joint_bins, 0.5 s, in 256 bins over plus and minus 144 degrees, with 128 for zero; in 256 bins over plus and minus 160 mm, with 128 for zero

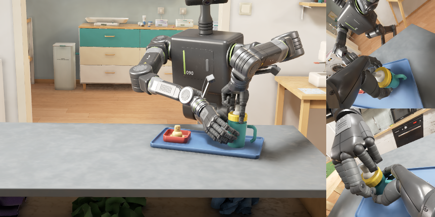R joints 83 -16 -89 60 -129 21 -83, 491 377 55, -27 84 -47, 95 31 0, 53, tips 15 11 124, 21 78 125, 4 79 125, -13 76 122, -28 74 109. L joints 124 47 -125 60 140 -110 -130, 488 380 109, 0 1 -100, 77 63 0, 72, tips 14 -3 124, 24 -90 125, 6 -91 125, -10 -40 61, -22 -40 55. Torso joints 188. Base. Camera 1924 1037 530, -81 -54 -25, -56 83 2

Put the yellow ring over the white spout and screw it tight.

128 128 128 128 128 128 128 100 128 128 128 128 128 128 128 128 128 128 128 128 128 128 128 131 147 136 148 120 155 178 194 128 128 128 128 128 128 128 128 128 128 128 130 128 128 131 128 128 128 128
